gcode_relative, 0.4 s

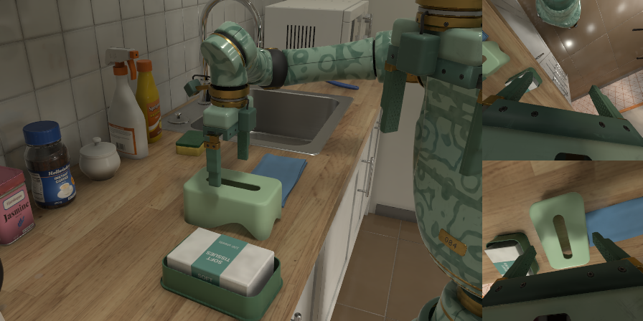R 492 -222 112, 0 0 -100, -71 -70 -1, 110. L 392 122 282, 0 0 -100, 0 100 0, 110. Camera 737 447 462, -33 -84 -43, -93 37 0

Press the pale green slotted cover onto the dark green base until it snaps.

T1 G91 G1 X-1.9 Y-1.2 Z-21.8 A0.2 B0.4 C0.5 S110.0
